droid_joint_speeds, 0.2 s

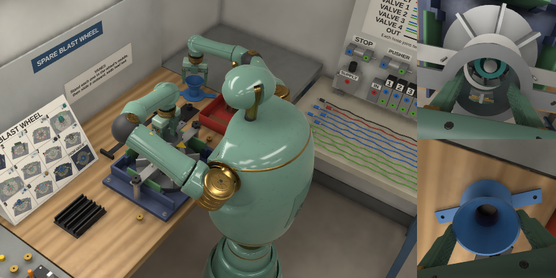R joints 84 55 -80 52 116 -101 -86, 550 -525 57, 1 1 -100, -92 -40 -1, 87. L joints 119 7 -106 101 136 -89 107, 394 -28 176, 0 1 -100, -13 -99 -1, 66. Torso joints 332. Base. Camera -317 1110 1438, 31 -66 -69, -88 -47 5

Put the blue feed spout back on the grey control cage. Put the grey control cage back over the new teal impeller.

[0.00, 0.00, 0.00, -0.01, 0.00, 0.00, -0.01, 0.30, -0.07, -0.07, -0.03, -0.05, -0.08, 0.05, 0.01, 0.31, 0.000, 0.000, 0.000, 0.00]
